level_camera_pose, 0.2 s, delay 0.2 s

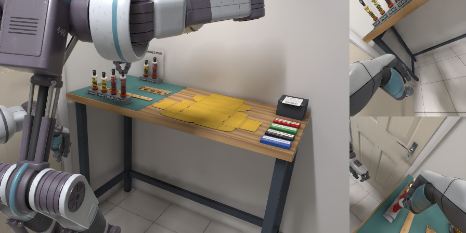R -220 328 1394, 2 100 -1, -95 2 30, 0, tips 22 48 152, 24 71 154, 9 54 85. L -441 645 1131, 0 100 0, -19 0 -98, 20, tips 22 -38 153, 30 -78 154, 6 -78 154. Base. Camera 1333, 2 36 93, 100 -6 0
R445582598502600499405502530000t500500500i500500500m500500500 L390661533500600500481500402020t500500500i500500500m500500500 B500500500

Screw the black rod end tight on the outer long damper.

R445582598501600500429501571000t501516494i503483493m500500494 Li500499500
